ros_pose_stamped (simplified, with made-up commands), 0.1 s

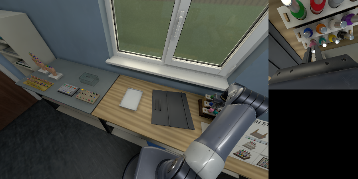R 619 -304 123, 1 0 -100, -3 -100 0, 14. Base. Camera 16 178 810, 63 22 -75, 32 -95 0
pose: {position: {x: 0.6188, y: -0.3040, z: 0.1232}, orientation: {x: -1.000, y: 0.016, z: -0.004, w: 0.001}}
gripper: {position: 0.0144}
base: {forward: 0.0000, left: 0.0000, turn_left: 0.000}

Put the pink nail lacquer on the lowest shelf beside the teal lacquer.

pose: {position: {x: 0.6192, y: -0.3025, z: 0.1232}, orientation: {x: -1.000, y: 0.016, z: -0.004, w: 0.001}}
gripper: {position: 0.0095}
